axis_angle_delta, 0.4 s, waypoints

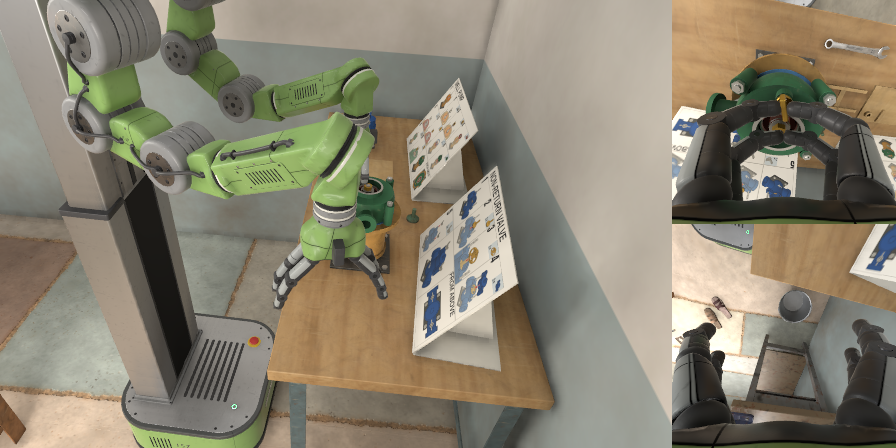R 445 -360 307, 0 -1 -100, 96 28 0, 126, tips 18 -82 142, 18 82 142, -18 82 142, -18 -82 142. L 459 88 232, 6 1 -100, -14 99 0, 3, tips 18 10 131, 18 -10 131, -18 -7 131, -18 7 131. Base. Camera 483 -854 836, -5 78 -62, 99 11 5

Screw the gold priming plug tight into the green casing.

right position: 0.0 0.0 0.0; thumb: 0.0 -0.1 0.0; index: 0.0 0.0 0.0; middle: 0.0 0.0 0.0; ring: 0.0 0.0 0.0
left position: -0.4 -1.3 -0.1; rotation: 0.00 0.00 -1.00 47.9; gripper: 0.0; thumb: 0.0 -1.7 -1.4; index: 0.0 2.7 -2.2; middle: 0.0 2.4 -2.1; ring: 0.0 -2.5 -2.2
base: 0.0 0.0 0.0
